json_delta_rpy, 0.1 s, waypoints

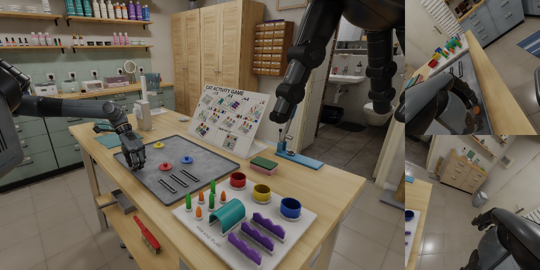R 650 -168 1264, 0 -1 -100, 100 0 0, 96, tips 17 -13 122, 29 106 123, 6 107 125, -18 107 121. L 306 431 884, -1 1 -100, -70 71 1, 27, tips 17 -25 124, 26 -69 125, 6 -68 125, -13 -40 66. Camera 493 -353 1319, 11 92 -38, 99 -12 -1

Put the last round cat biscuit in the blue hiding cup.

{"right": {"position": {"x": -0.3, "y": -0.2, "z": 0.0}, "rotation": {"roll": 0.0, "pitch": 0.0, "yaw": -0.3}}, "left": {"position": {"x": 1.6, "y": -0.3, "z": -6.2}, "rotation": {"roll": 0.1, "pitch": -0.1, "yaw": 0.0}, "thumb": {"thumb_x": 0.1, "thumb_y": 0.0, "thumb_z": 0.0}, "index": {"index_x": -0.5, "index_y": -0.1, "index_z": 0.0}, "middle": {"middle_x": 0.0, "middle_y": -0.1, "middle_z": 0.0}, "ring": {"ring_x": 0.0, "ring_y": 0.0, "ring_z": 0.1}}}
